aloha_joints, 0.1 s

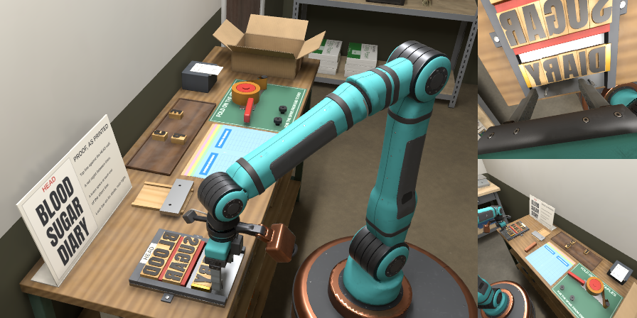R joints -23 -3 115 0 67 -134, 561 210 40, 0 0 -100, -40 -92 0, 79. Camera 662 1046 942, -13 -81 -57, -99 14 2
[-0.398, -0.046, 2.014, -0.001, 1.175, -2.334, 0.72]

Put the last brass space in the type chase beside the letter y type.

[-0.395, -0.039, 2.026, -0.001, 1.155, -2.335, 0.72]
